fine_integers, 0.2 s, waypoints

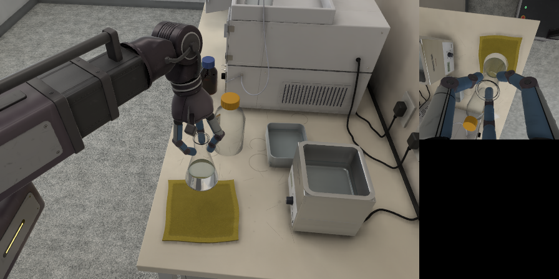R 397 431 260, 18 -7 -98, -91 37 -19, 29, tips 0 -21 146, 21 12 146, -19 11 146. Camera 466 -85 804, -7 70 -71, 100 10 0
39651,43108,25987,-16891,25099,-2382,2879,0,-2117,14605,2063,1177,14603,-1921,1125,14602

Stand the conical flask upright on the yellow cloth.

39667,43116,23199,-16893,25103,-2380,1412,0,-463,13846,4,-134,13415,101,-49,13497
